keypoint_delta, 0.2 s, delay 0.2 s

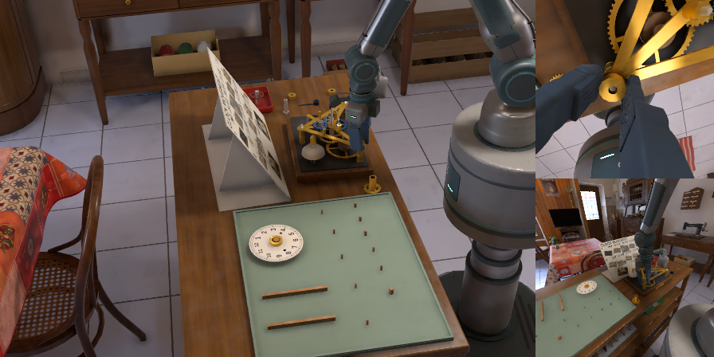R 204 1145 1637, 5 99 9, 46 -10 88, 24. Base. Camera 1242, -3 61 79, 100 5 0

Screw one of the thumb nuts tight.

R498500500513498519503503468 B500500500
